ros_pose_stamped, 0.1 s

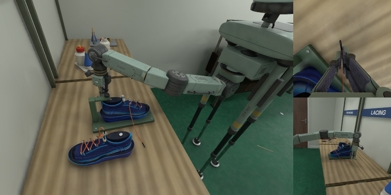R 832 -286 59, 0 0 -100, -69 -73 0, 2. Base. Camera 960 341 577, -43 -64 -64, -87 48 10
pose: {position: {x: 0.8317, y: -0.2856, z: 0.0589}, orientation: {x: 0.929, y: -0.370, z: 0.001, w: 0.001}}
gripper: {position: 0.0018}
base: {forward: 0.0000, left: 0.0000, turn_left: 0.000}

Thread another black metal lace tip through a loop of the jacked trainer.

pose: {position: {x: 0.7810, y: -0.2713, z: 0.0715}, orientation: {x: 0.929, y: -0.370, z: 0.002, w: 0.001}}
gripper: {position: 0.0000}
base: {forward: 0.0001, left: -0.0001, turn_left: 0.000}
